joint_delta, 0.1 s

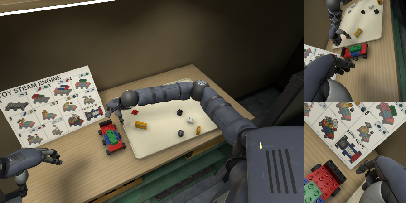R joints 80 47 -79 94 49 -75 64, 647 -263 103, 3 -1 -100, 96 -26 3, 58, tips 15 -3 124, 15 97 125, 6 43 74, -10 41 64, -21 39 58. L joints 87 23 -53 56 101 -100 -57, 614 131 254, 0 0 -100, 8 100 0, 96, tips 15 12 123, 21 -106 124, 4 -106 125, -13 -107 122, -28 -104 102. Torso joints 634. Base. Camera 216 192 818, 32 -63 -71, -89 -46 2

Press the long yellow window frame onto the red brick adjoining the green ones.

R491549509532539547421499t500500500i500500500m500500500r500500501l501500501 L500500500500500500500500 B500500500
